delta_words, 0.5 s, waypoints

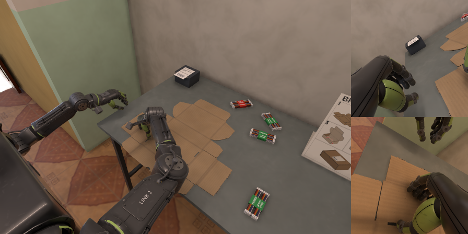R -145 743 659, 0 100 0, -50 0 87, 59, tips 15 13 124, 22 87 125, 4 85 125, -12 83 122, -27 85 109. L -263 678 784, 39 88 29, -57 47 -67, 14, tips 15 -33 124, 21 -61 125, 4 -62 125, -12 -62 122, -28 -64 109. Base. Camera 759, 0 70 72, 100 0 0

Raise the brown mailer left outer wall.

R right 3 down 13 near 3 tipnear 1 close 20t501512499i499493500m500497500r500500500l500500500 L right 17 down 22 near 5 tipaway 0 open 1t500500500i500500500m500500500r500500500l500500500 B500500500
